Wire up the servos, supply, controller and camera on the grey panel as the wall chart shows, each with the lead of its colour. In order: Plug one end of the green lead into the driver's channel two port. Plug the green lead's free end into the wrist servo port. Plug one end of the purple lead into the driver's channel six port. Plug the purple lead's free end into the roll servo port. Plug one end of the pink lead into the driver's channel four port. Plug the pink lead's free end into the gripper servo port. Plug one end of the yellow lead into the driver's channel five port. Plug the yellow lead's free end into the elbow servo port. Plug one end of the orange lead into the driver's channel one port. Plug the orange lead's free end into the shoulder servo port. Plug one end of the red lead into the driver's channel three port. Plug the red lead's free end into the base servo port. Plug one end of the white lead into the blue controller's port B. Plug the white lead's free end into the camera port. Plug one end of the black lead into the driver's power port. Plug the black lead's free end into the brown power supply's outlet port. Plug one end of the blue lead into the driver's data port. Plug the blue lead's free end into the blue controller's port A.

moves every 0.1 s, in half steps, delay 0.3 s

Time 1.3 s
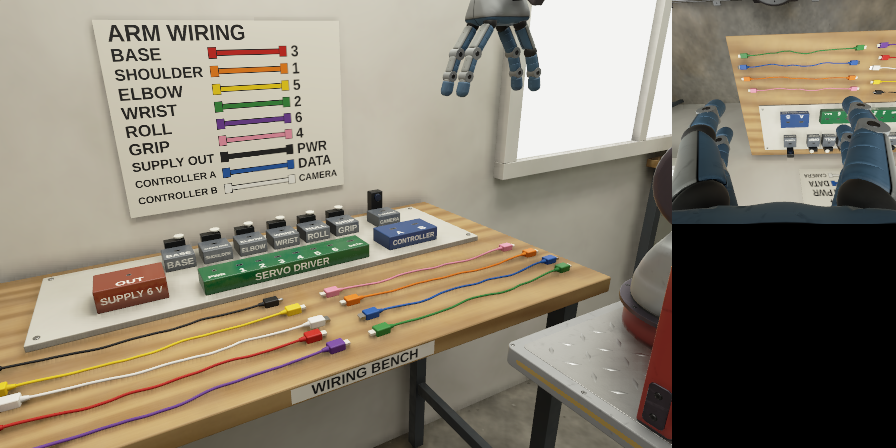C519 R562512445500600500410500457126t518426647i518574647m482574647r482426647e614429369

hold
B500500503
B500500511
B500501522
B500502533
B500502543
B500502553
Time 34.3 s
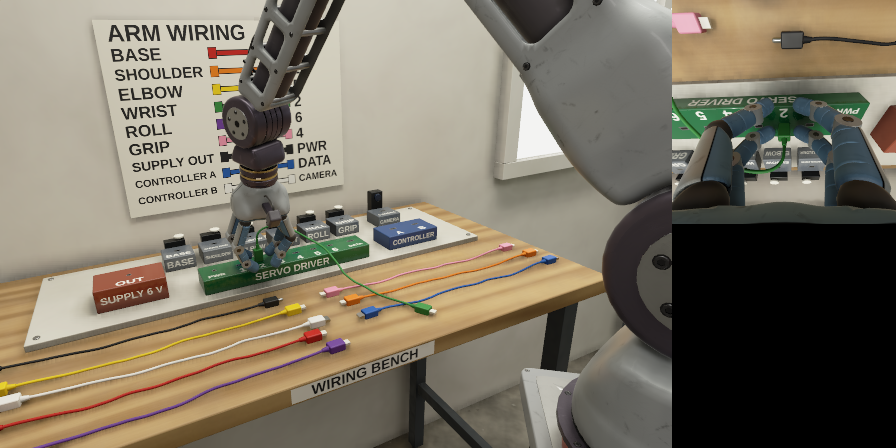C519 R464581438491598520409500458020t518482647i518518647m482519646r482481646e517454375

R552450463478490481500t500498500i500502500
R553448479473488478500t500498500i500503500m500502500r500498500
R552454488470488476500t500498500r500498500
R555468491470488476500m500502500
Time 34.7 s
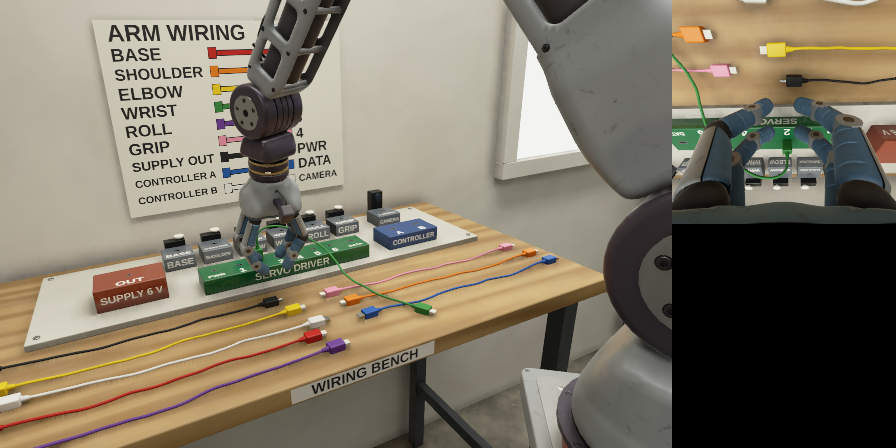C519 R472576426495599515410502456023t518480647i518519647m482520646r482480646e523448369

R557476492470486476500t500499500
R559484492470486476500t500499500i500501500r500499500
R561488493471488475500
R561492493471488475500
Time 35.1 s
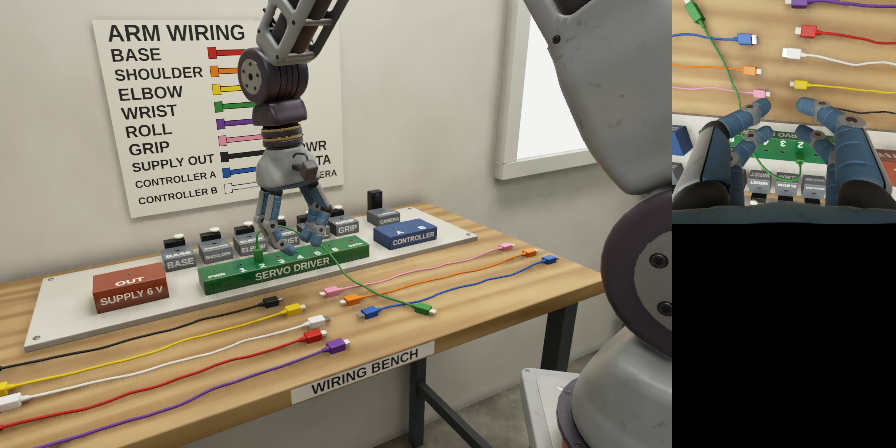C519 R483567422509599496415506448028t518478647i518522647m482522647r482478647e527446369

R561494493471488475500
R562500491470488476500
R564502492471488477500
R562506491472486476500
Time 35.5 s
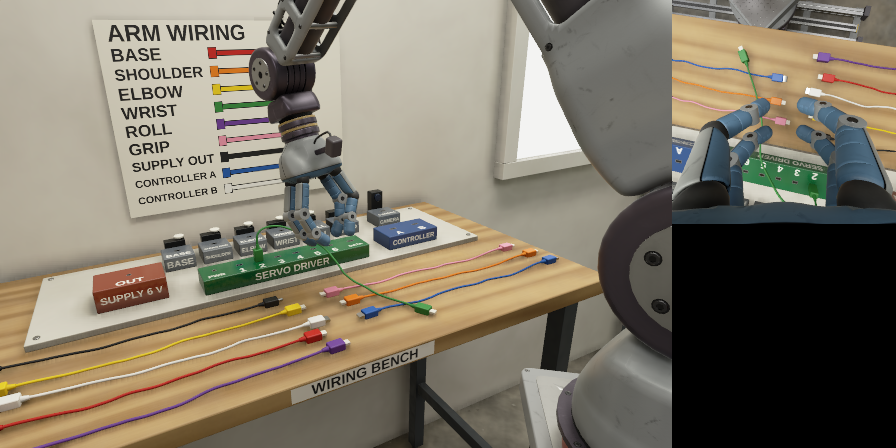C519 R496564420527594477421508439029t518477647i518523647m482523647r482477647e527449374

R560508490472486476500
R559516489472488476500
R557524488471488477500
R552532488471488477500
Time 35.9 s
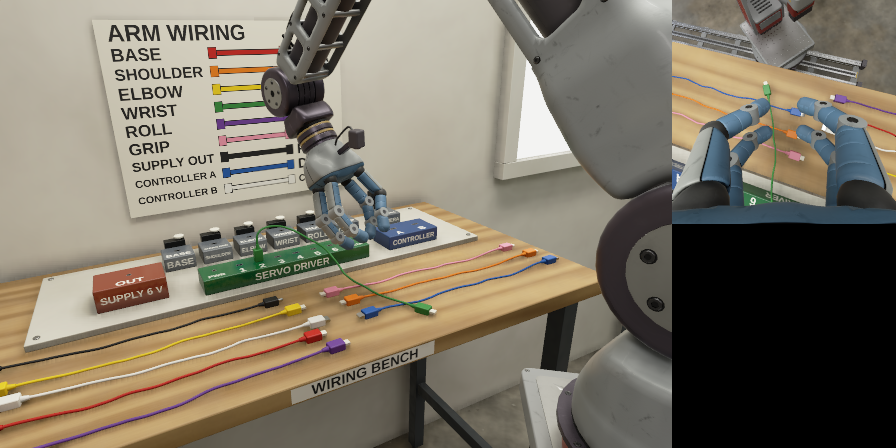C519 R510564417544581462428507430030t518477647i518523647m482523647r482477647e526453381

R546536487475490479500
R537540486480490482500
R529538489484492487500
R518534492490494490500
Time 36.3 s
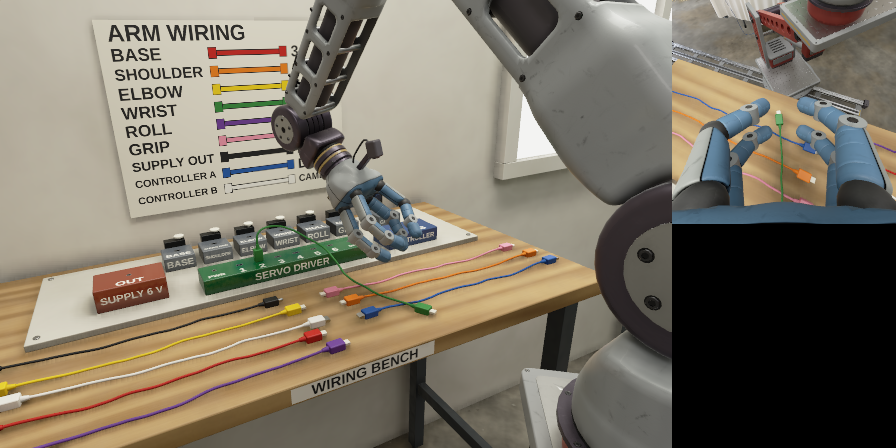C519 R522568414560564452436502424030t518477647i518523647m482523647r482477647e523461389

R512524495494496494500
R505512496
hold
hold
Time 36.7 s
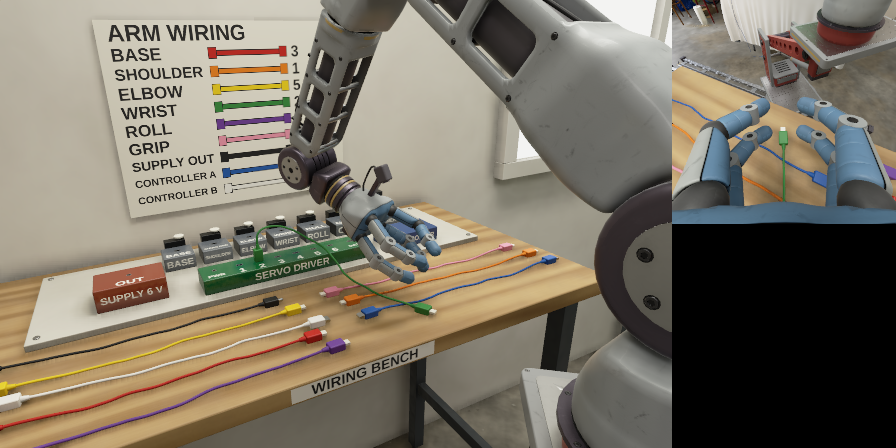C519 R529575412568551448440499420030t518477647i518523647m482523647r482477647e519469395

hold
hold
R499508502t500501500i500499500r500501500
R499518502t500505498i500493498m500494498r500506498
R501528503t500502500i500498500m500499500r500501500
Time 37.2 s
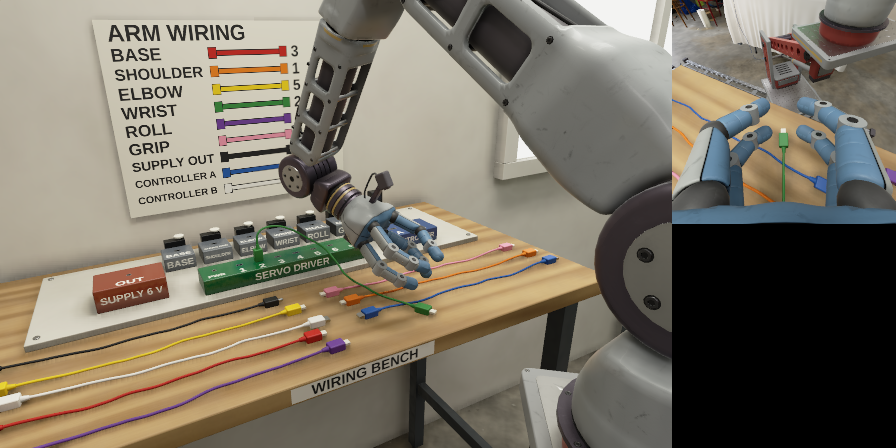C519 R530577411569550448441499419030t518477647i518523647m482523647r482477647e518470395

R502530501503502499500m500499500
R502534501r500499501
R500532500
R499528502
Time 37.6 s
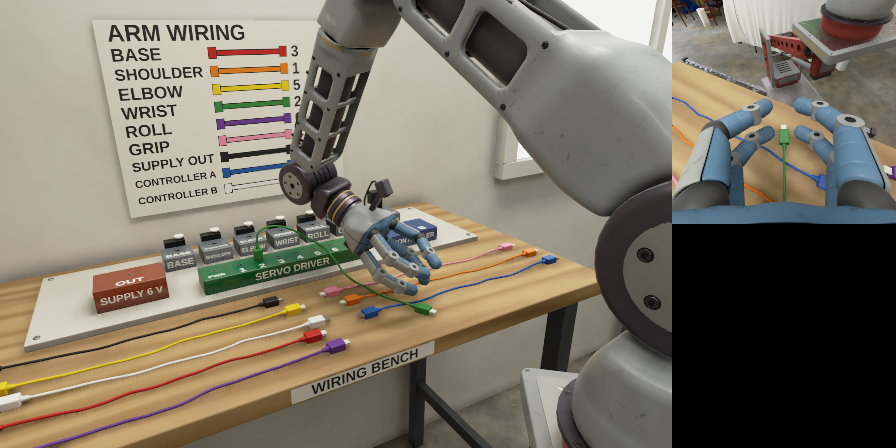C519 R530581412569550448441499420023t518480646i518519646m482520646r482480646e518472397

R500524500502500501500
R500518500
R500512500
hold
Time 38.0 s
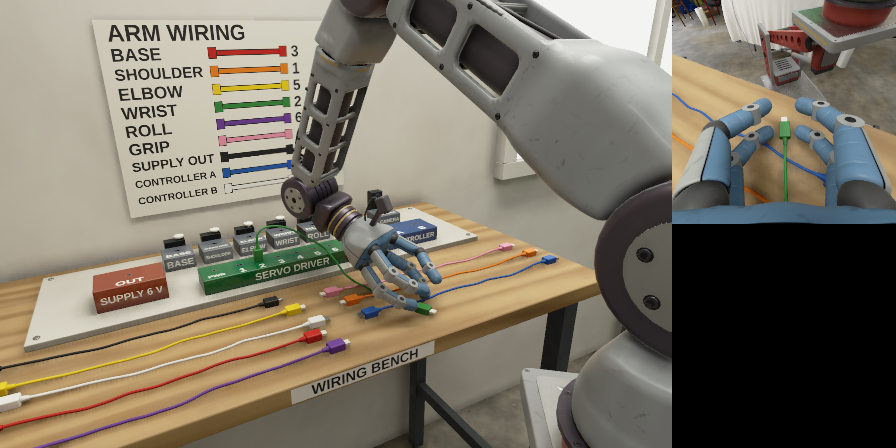C519 R530587412569551448440500420025t518479647i518520647m482520646r482479647e516476399

R500502500
Rt500502500i500498500m500499501r500502500
Rt500505500i500495500m500496501r500505500
Rt500505500
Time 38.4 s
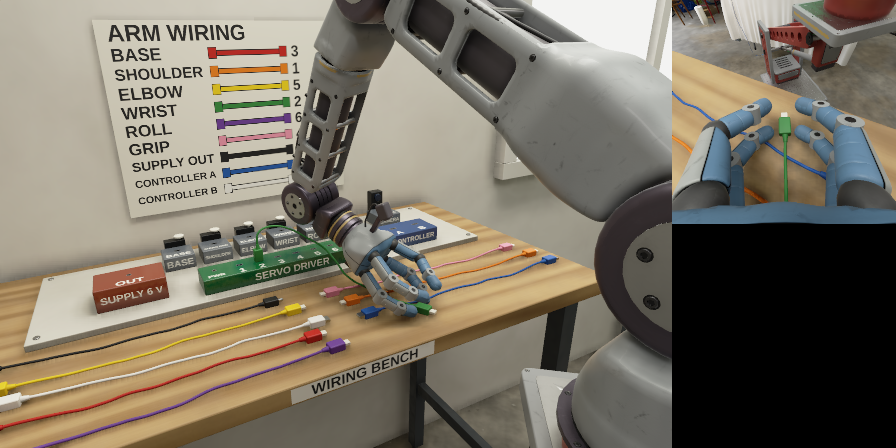C519 R530589412569551449440500420025t518479647i518520647m482520646r482479647e515478400

Rt500505500i500495500m500494500r500505500
Rt500505500i500495500m500493499r500505500
Rt500505500i500495500m500493499r500505500
Rt500505500i500494500m500499500r500502500
Rt500505500i500494500r500500499
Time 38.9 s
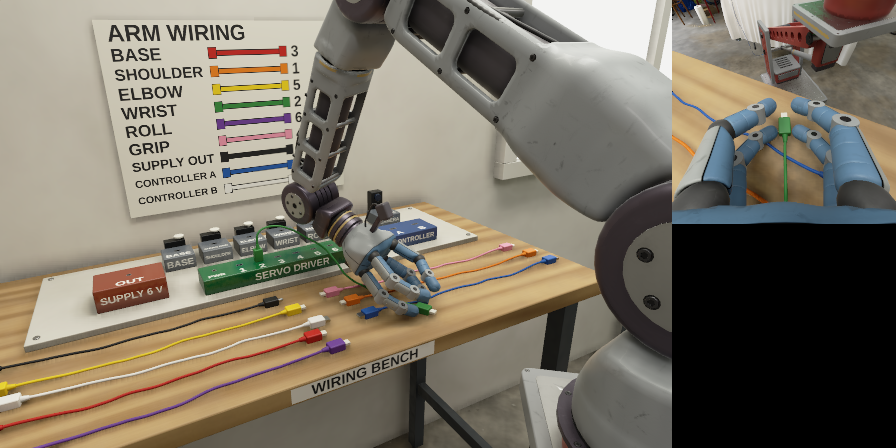C519 R530589412569551449440500420014t518485647i518515647m482517647r482485647e515478400

Rt500505500i500494500r500500499
Rt500505500i500494500
Rt500506497i500490495m500487495r500513496
Rt500516490i500476485m500473486r500528487
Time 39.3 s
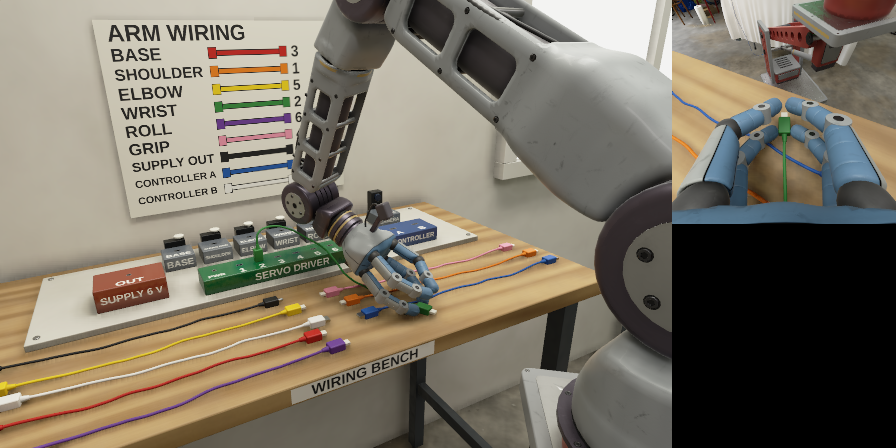C519 R530589412569551449440500420001t518492647i518509647m482515647r482485647e515478400

Rt500525483i500465473m500460475r500540476
Rt500527482i500463471m500458472r500541472
Rt500526482m500458472
R499498502
R496484503504502505500
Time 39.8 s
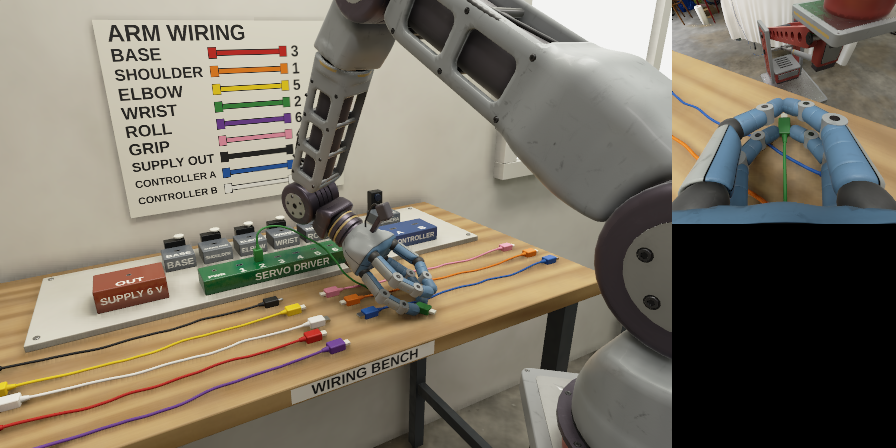C519 R530589412569551449440500420000t518495645i518504645m482513646r482488646e515478400

R490464506509504509500t500525483m500459472
R484446512516506513500
R477438517519508515500
R472428526523508520500
R468424533527510522500
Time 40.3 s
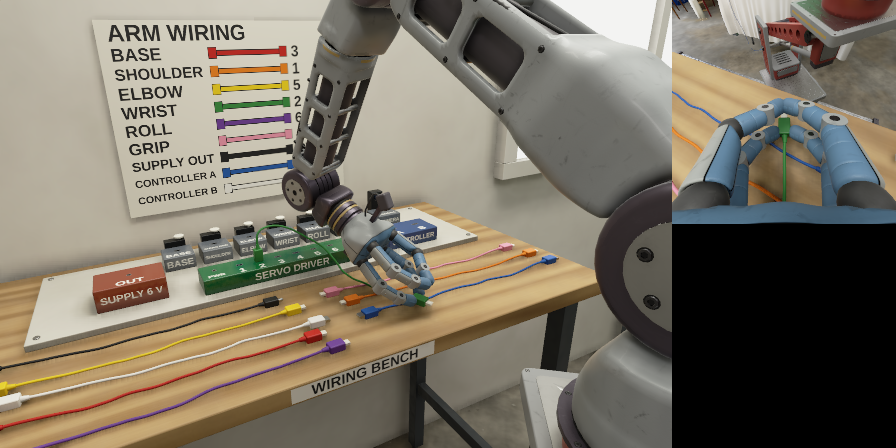C519 R528585413566556450439501421000t518495645i518505645m482513646r482488646e517474398

R465424538529512523500
R464430540529512523500
R463436542529512525500
R464438544529512525500
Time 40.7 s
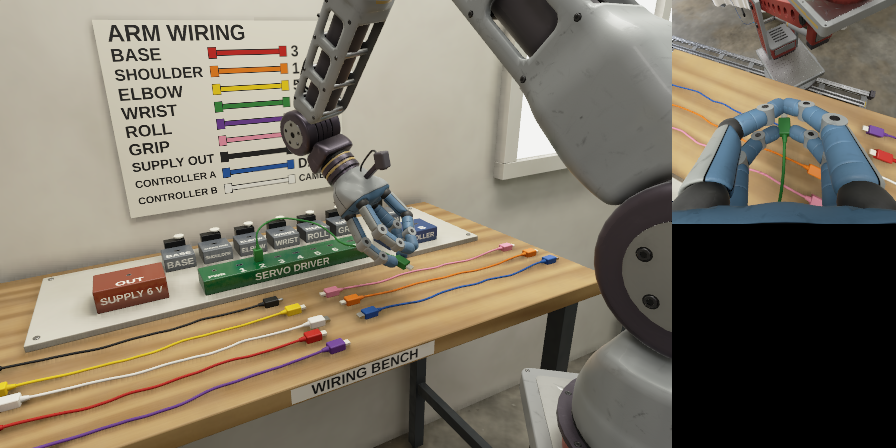C519 R522570419553573458433506426000t518495645i518505645m482513646r482488646e524460389

R463442546529510525500
R462444545529510523500
R461448547530512524500
R459452550529512525500
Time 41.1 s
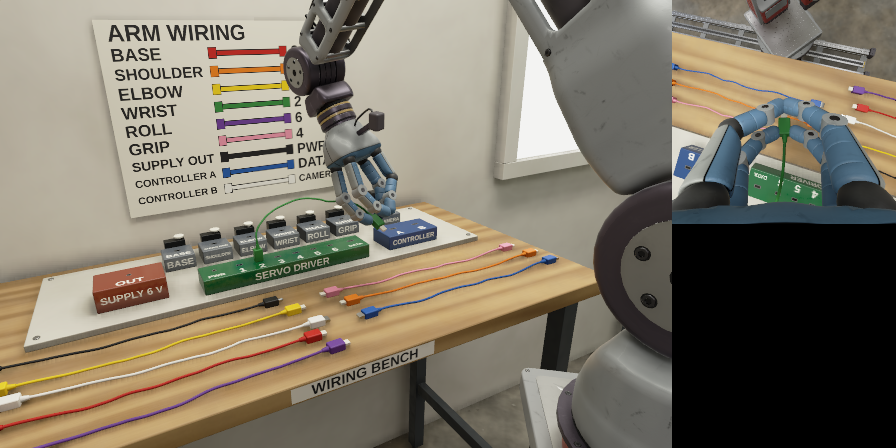C519 R514557429536589471426509434000t518495645i518505645m482513646r482488646e532450380

R458456552529512525500
R455460553530512524500
R451468555530510524500
R447476560529510525500
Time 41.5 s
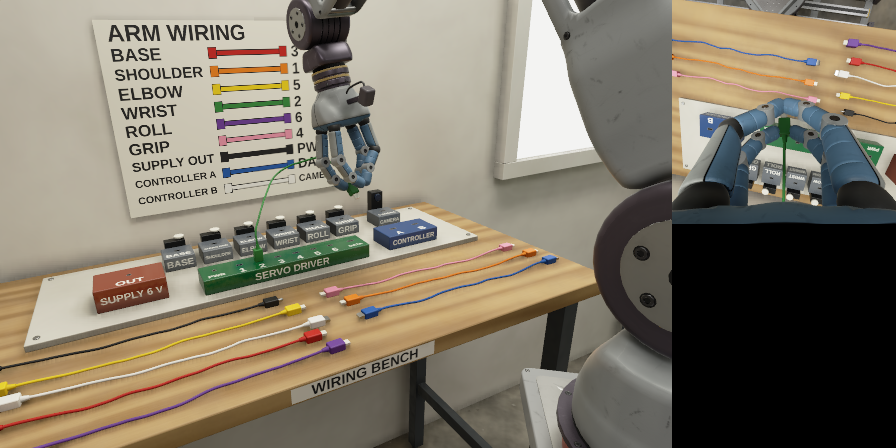C519 R505547439518598488419508442000t518495645i518505645m482513646r482488646e537444373

R443490567529512525500
R438500571530512524500
R431510576527510522500
R427514579523508520500
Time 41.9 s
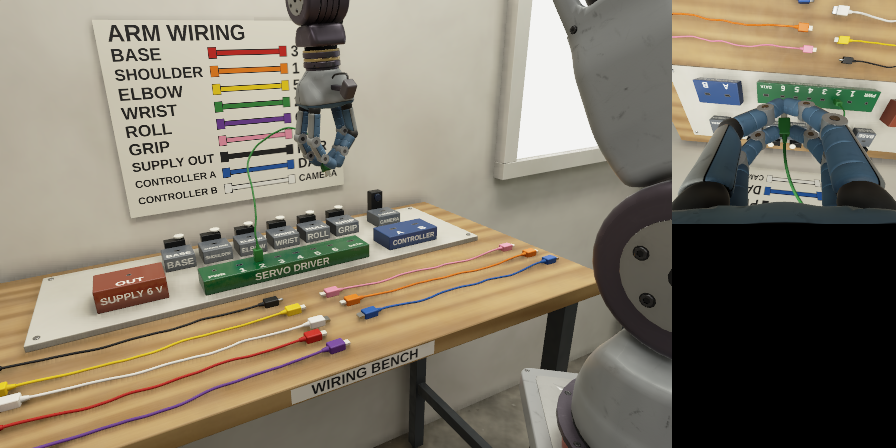C519 R494541452501600509414506450000t518495645i518505645m482513646r482488646e538443371

R427524579517506514500
R431538576511504508500
R447566560506502506500
R467592539
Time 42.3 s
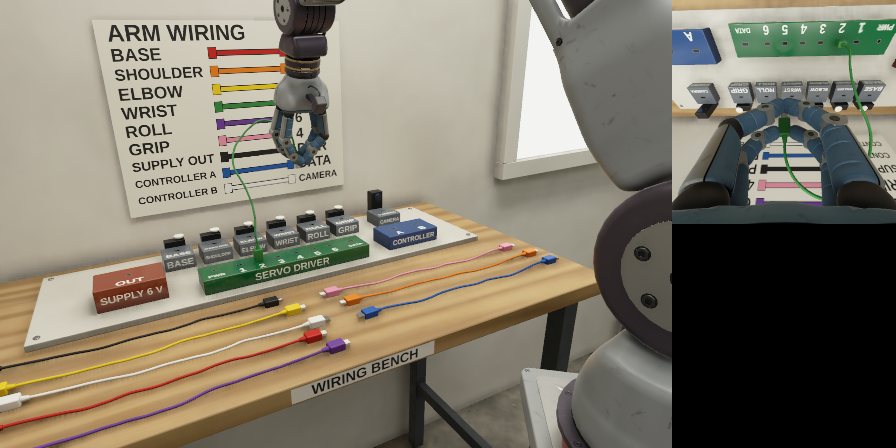C519 R479542468489596527410501457000t518495645i518505645m482513646r482488646e534446375

R485604519504500502500
R494602506
R500586500
R500570500
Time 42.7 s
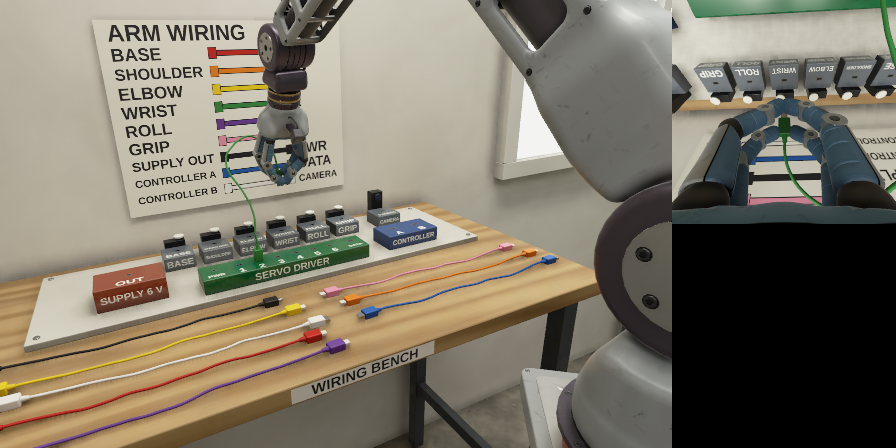C519 R470557480486594530409500458000t518495645i518505645m482513646r482488646e526457386

R500550500
R501534498
R501516498
hold
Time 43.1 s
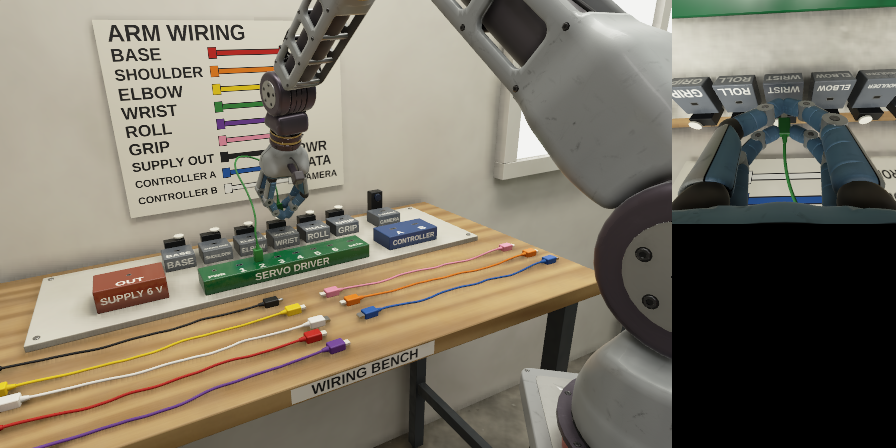C519 R469574480486594531409500458000t518495645i518505645m482513646r482488646e522464392

hold
hold
hold
R500502500
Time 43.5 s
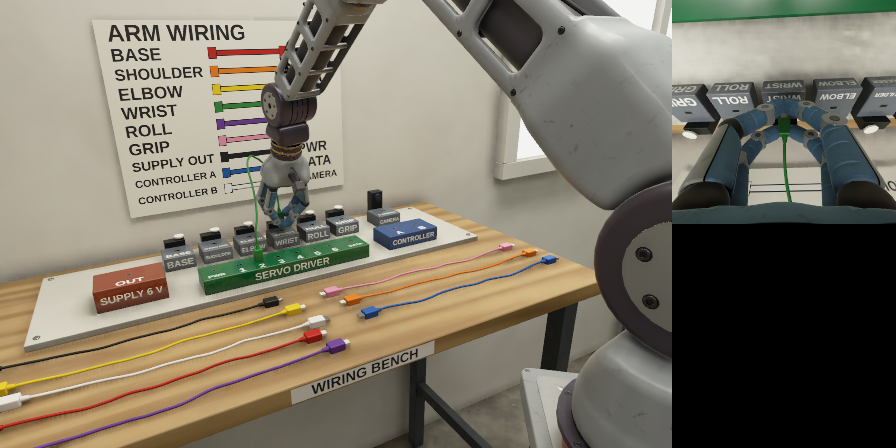C519 R470577480486594531409500458000t518495645i518505645m482513646r482488646e521465393

R500504500
R500508500
R500510500
R500512500
R500512500498500499500
R500510500492500498500
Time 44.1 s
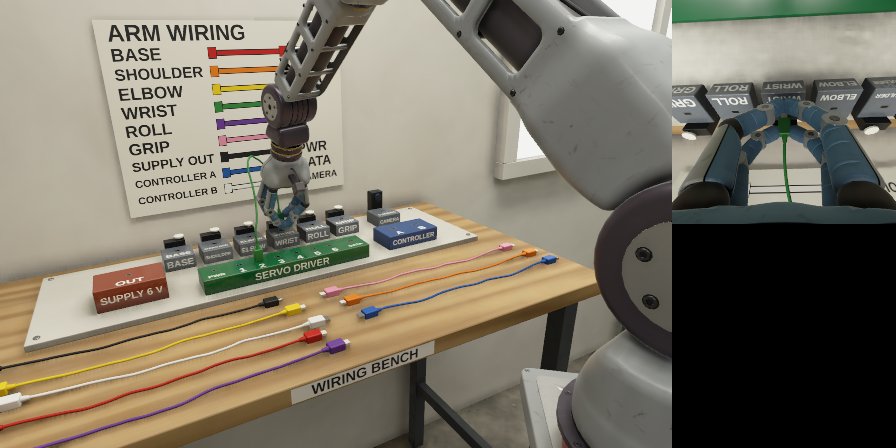C519 R469578480486594531409500458000t518495645i518505645m482513646r482488646e521466393

R501506498483500493500
R502506496476498489500
R503508495471498486500
R503512495474500488500
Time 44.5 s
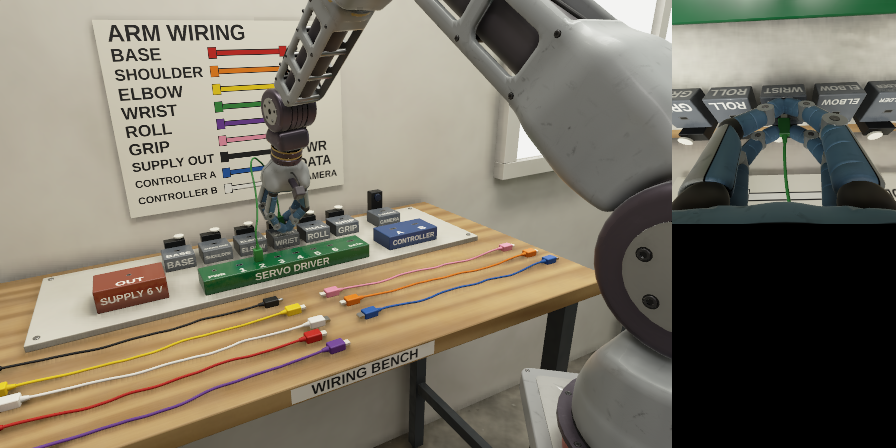C519 R469580480486595529409500458000t518495645i518505645m482513646r482488646e521467395

R502516496486500492500
R502518496
R502518496
R502520496
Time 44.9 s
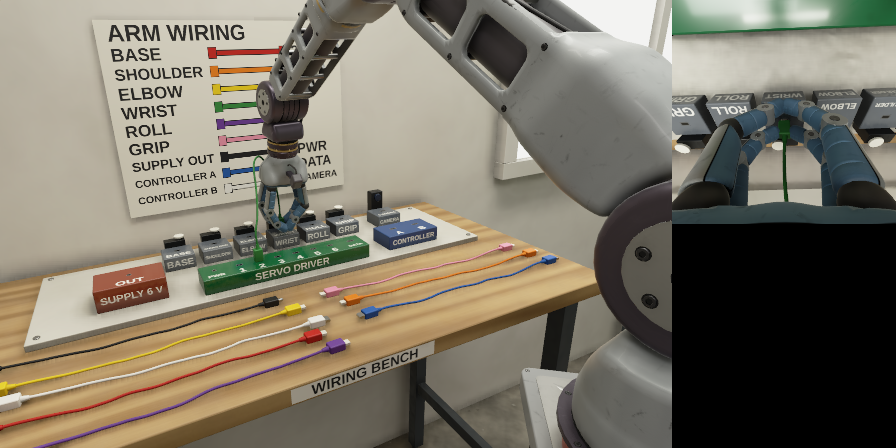C519 R470580479493599513409499458000t518495645i518505645m482513646r482488646e519474399

R501524498
R501524498
R502524496
Rr500540474
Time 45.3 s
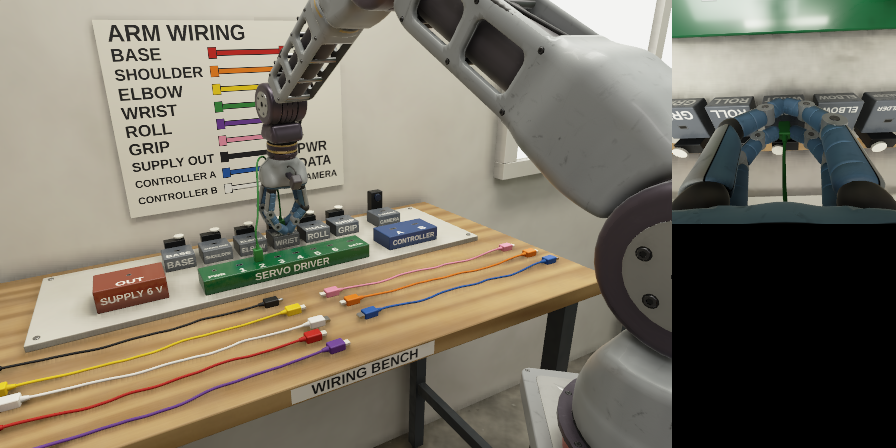C519 R470581479494599512409500458000t518495645i518505645m482513646r482488645e518475400

hold
hold
R501512498
R500502500i500464473m500460474
R500502500t500517489i500474482m500469482r500531483
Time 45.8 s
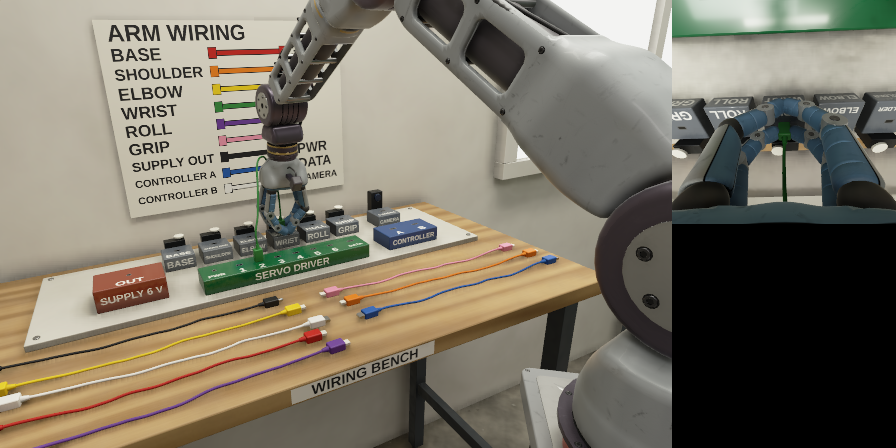C519 R470581479494599513409500458000t518495645i518505645m482513645r482488645e518474400

Rt500500497i500495495m500489495r500511495
Rt500488502i500512501m500504501r500496501
Rt500487502i500514502m500506501r500494501
Rm500506501r500493501
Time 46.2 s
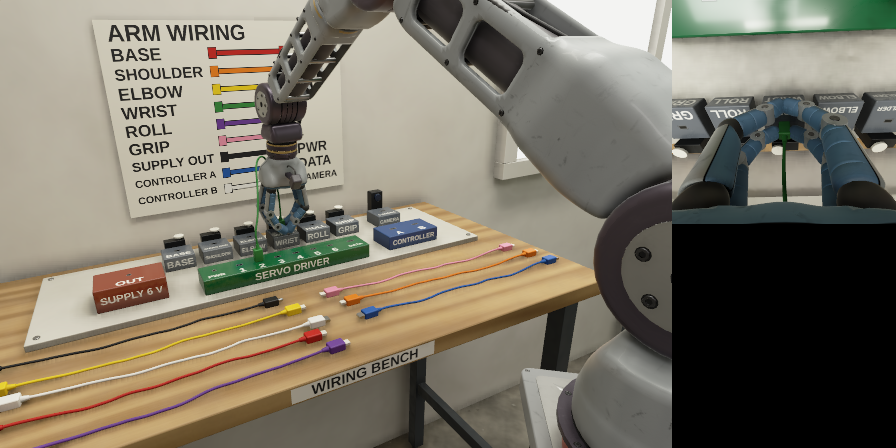C519 R470581479494599512409500458000t518495645i518505645m482513646r482488646e518475400

hold
Rt500499500m500501500r500498500
R501498498t500499500i500502500m500501500
R508498486
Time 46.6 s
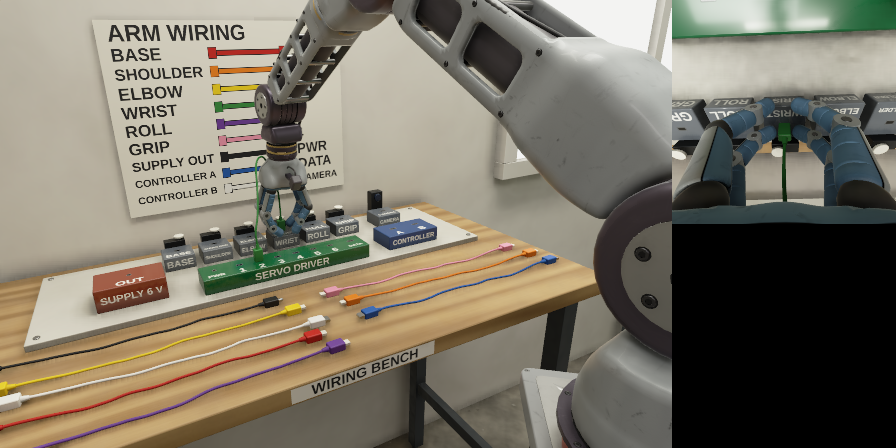C519 R470582479495599511409500458019t518482647i518517646m482519647r482482646e518475400

R519498474
R540498481
R561494501m500499500
R572476523
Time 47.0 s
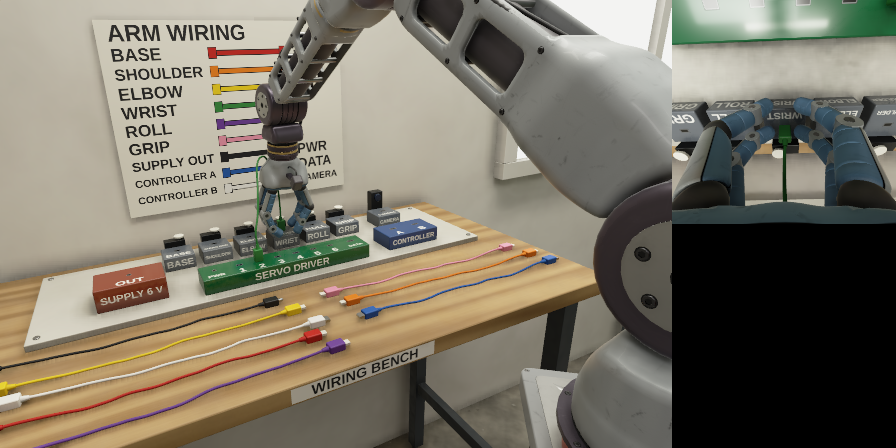C519 R471581477495599511409500458022t518481647i518519646m482520647r482480646e519474399

R568452530
R542422523
R515400510
R501388503
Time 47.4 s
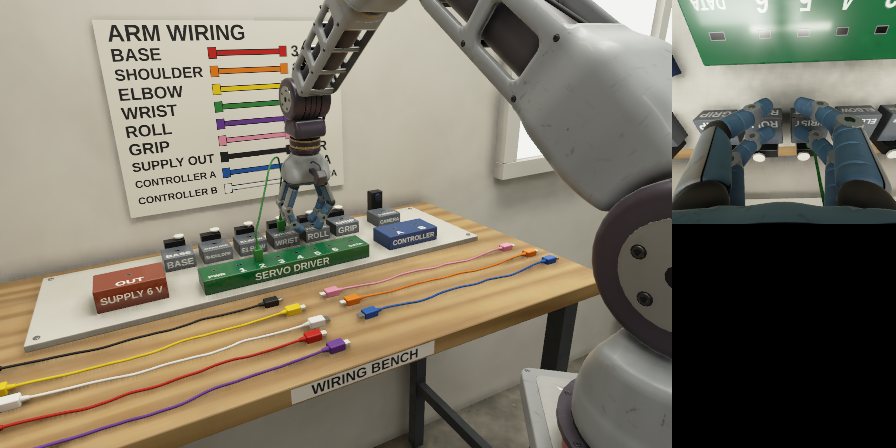C519 R484578478495599511409500458023t518481647i518519646m482519647r482480646e525469398

R500388500m500501500
R501388494497498496500
R501392487495494493500t500499500i500501500r500499500
R500410470494484485500m500501500
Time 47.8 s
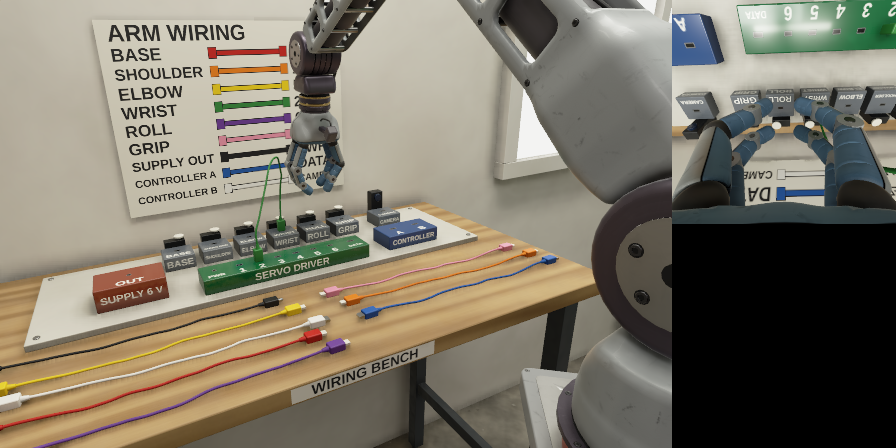C519 R487557480495599511409500458023t518481647i518519646m482519647r482480646e530462394

R501434457492476477500t500498500i500502500m500502500r500498500
R500462450492474473500
R500482450490474472500i500502500
R500494445490472472500t500499500r500499500
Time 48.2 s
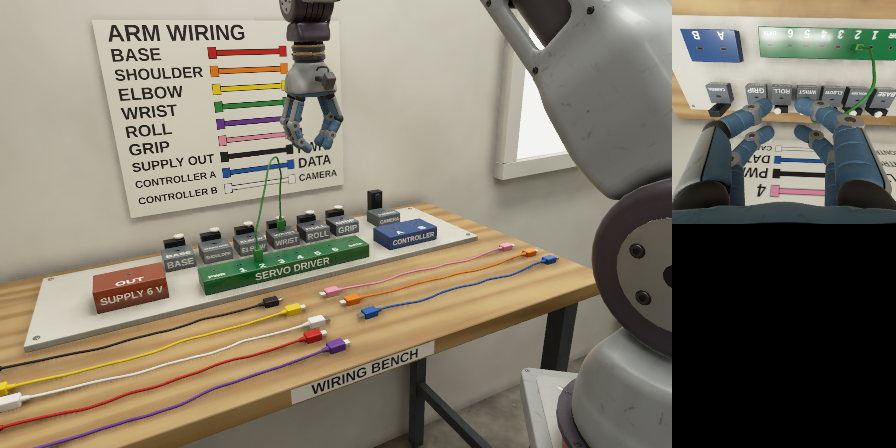C519 R488537476501600508413505451024t518480647i518520646m482520647r482480646e531457389

R501500444490472472500t500499500m500501500r500499500
R503504440490474472500i500501500
R505508437490474472500
R504508434489472474500
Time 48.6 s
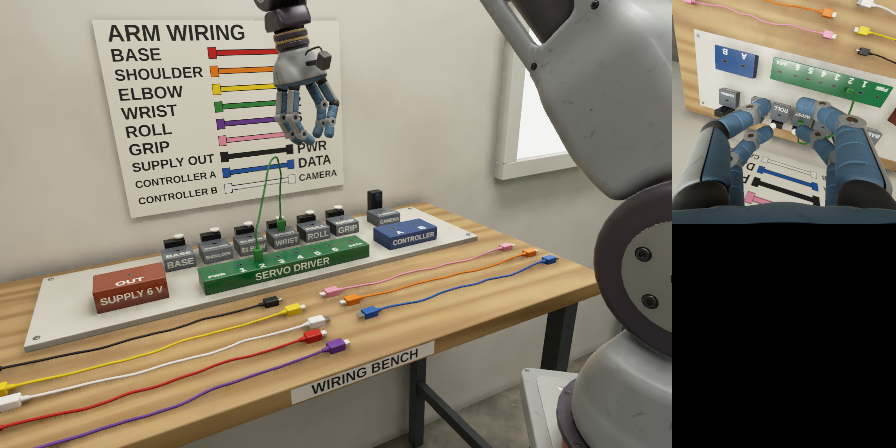C519 R488533465520598504427517434028t518478647i518522647m482522647r482478647e528455385

R506510430489472474500t500499500m500501500r500499500
R509514430490474472500
R509516425490474472500
R510516423490474472500
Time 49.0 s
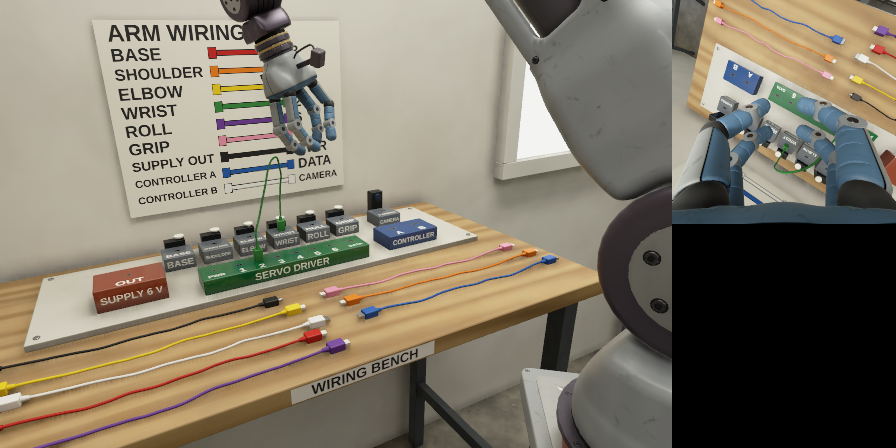C519 R489534451537593503445525420029t518478647i518523647m482522647r482478647e524453378

R508520422490472472500
R507524421489472474500
R505526421489474474500
R505530421490474472500
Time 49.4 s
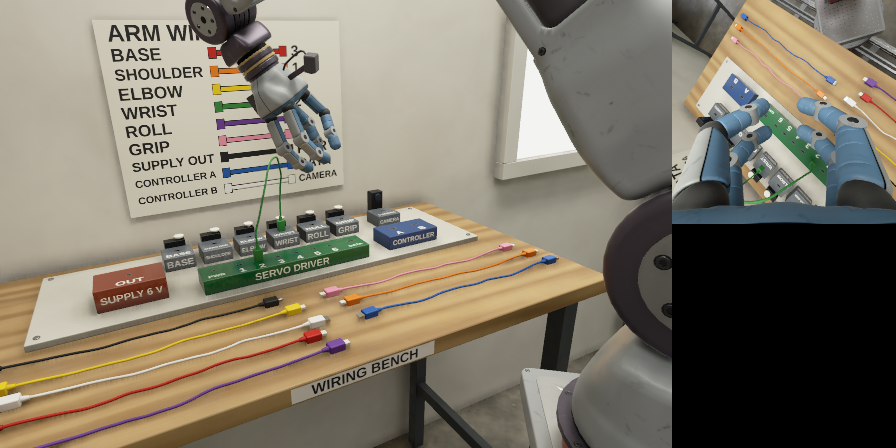C519 R492537436554584506467528410030t518477647i518523647m482523647r482477647e521450371

R502534421490474472500
R499538419491474475500
R496542420491474475500
R494548419490474472500
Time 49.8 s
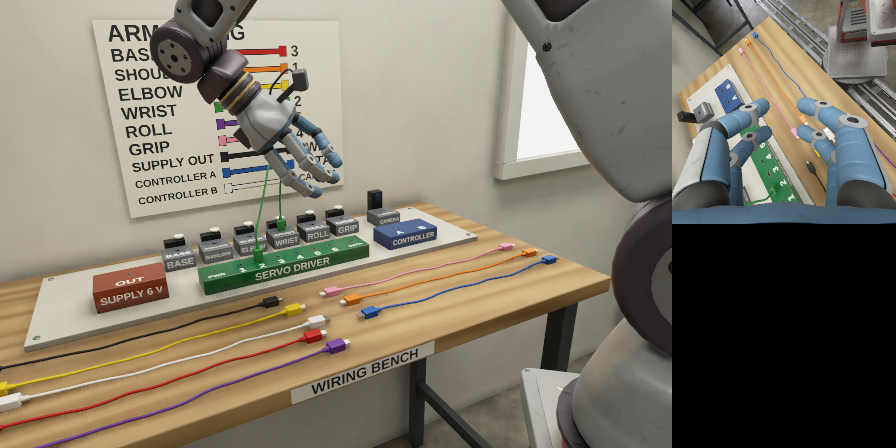C519 R493542420568572513492525404030t518477647i518523647m482523647r482477647e517448363

R491552420490474472500
R491556424489474474500
R495562431489474474500
R501570441491474475500
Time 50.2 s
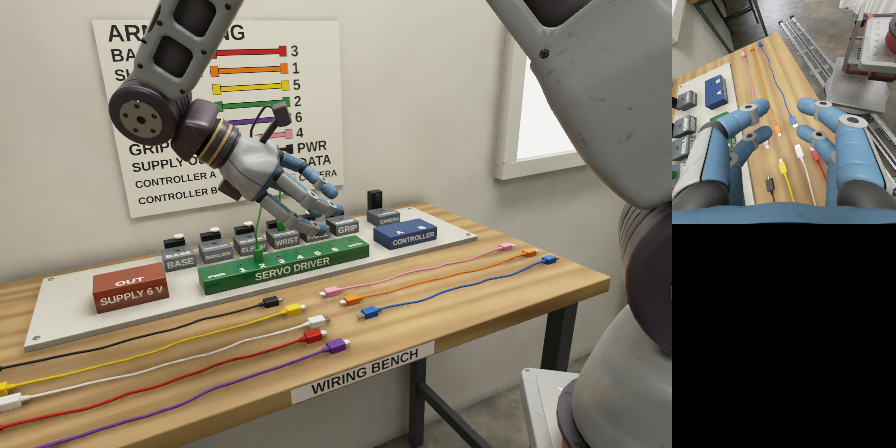C519 R493551403577559523515518403030t518477647i518523647m482523647r482477647e509450356

R506574451492476477500
R512570470492480482500
R514564487494486485500
R513548498496492491500
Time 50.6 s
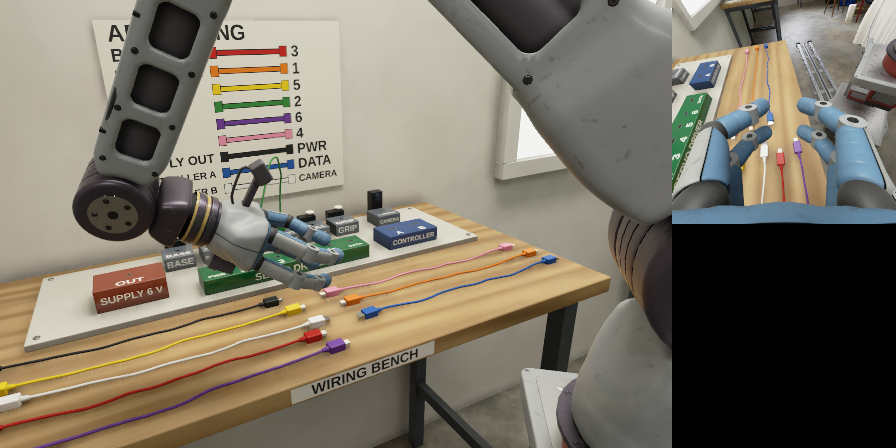C519 R492564390582546535536508407030t518477647i518523647m482523647r482477647e496458350

R509532500497494496500
R506516501
R502506501500500500500
hold
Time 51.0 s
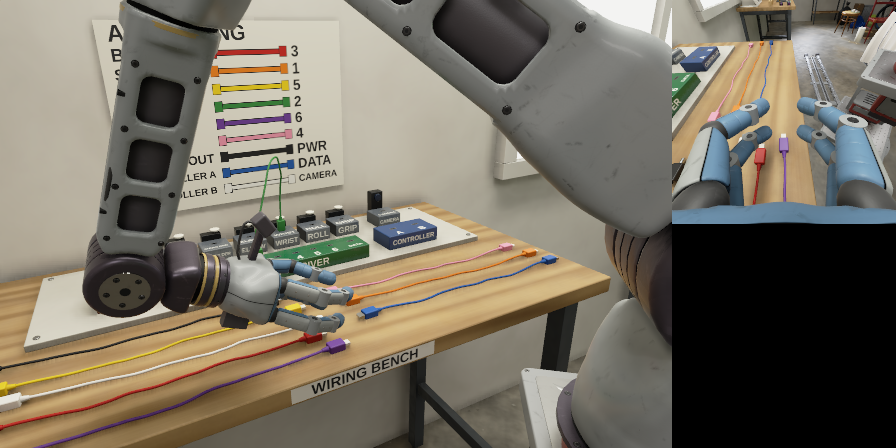C519 R495576387582539541544500410030t518477647i518523647m482523647r482477647e487467348

R500498500500500500500
hold
R500500500
hold
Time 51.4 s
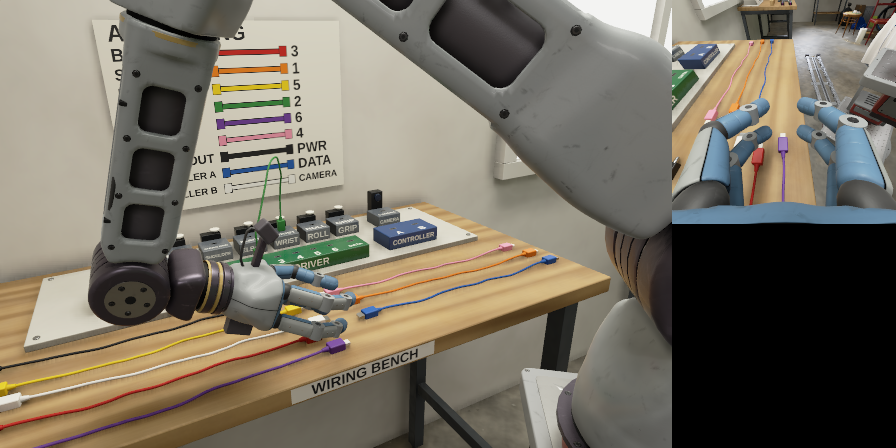C519 R495577387582539541545500411030t518477647i518523647m482523647r482477647e486468349

hold
R492508498t500502500i500498500m500497500r500502500
R485516494t500501500i500499500m500498500r500501500
R477524492t500509497i500488496m500487496r500512496
R475528491t500501500i500499500m500498500r500501500
R475534491t500503499i500495499m500494498r500505499
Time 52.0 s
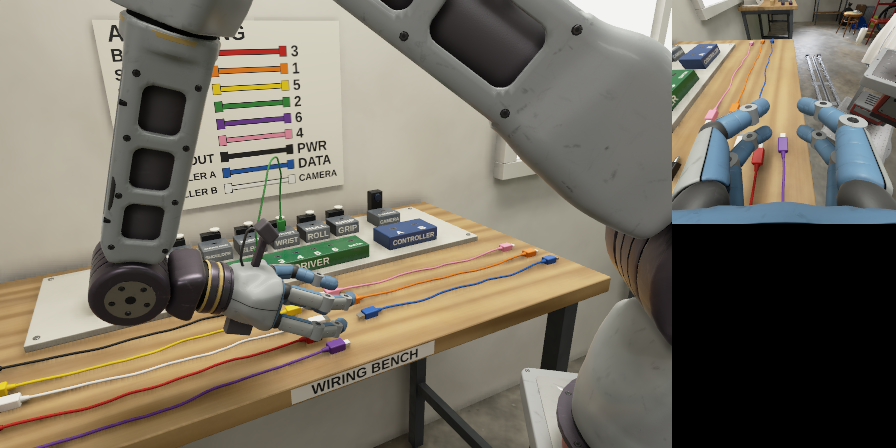C519 R495577387582539541545500411029t518477647i518522647m482523647r482477647e486469348

R480536491t500511496i500484494m500484493r500516494
R494534499t500501500i500499500m500499500r500502500
R511528506t500497502i500505502m500507503r500495502
R521518512
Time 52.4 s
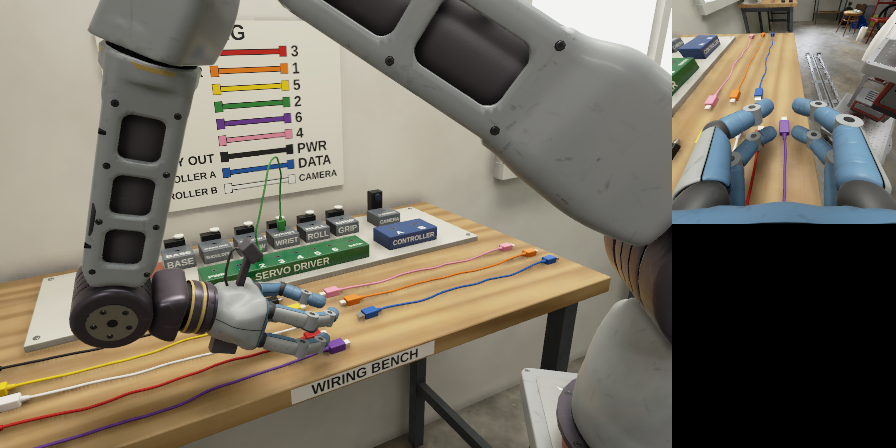C519 R490583385582539542545500411020t518481646i518517645m482516646r482482646e481474348

R523506513m500507502
R521500512
R514500508
R507500504
